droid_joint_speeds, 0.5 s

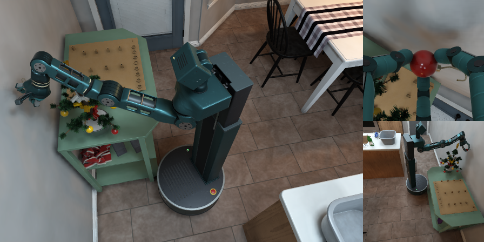R joints 33 105 28 20 -109 57, 651 -374 1215, 47 -58 -66, -18 -80 58, 33, tips 0 -25 152, 22 12 153, -21 12 152. Torso joints 500. Base. Camera 407 507 2048, -27 -46 -85, -88 48 2

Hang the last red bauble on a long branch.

[-0.24, -0.22, 0.02, 0.13, -0.05, 0.57, 0.88, 0.000, 0.000, 0.000, 0.000, 0.000, 0.000, 0.000, 0.000, 0.000, 0.000, 0.000, 0.000, 0.000]
